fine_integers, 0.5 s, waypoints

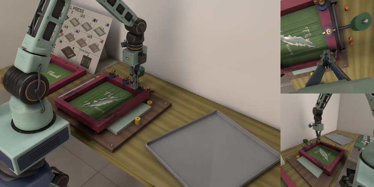R 496 -71 901, 0 0 -100, 100 -1 0, 0. Base. Camera -386 -770 1621, 66 50 -56, 62 -79 3
49565,-7073,90088,22308,22065,-4,0,0,0,0

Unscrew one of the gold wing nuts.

52689,-10740,90124,22353,22036,-9,0,-16,22,0
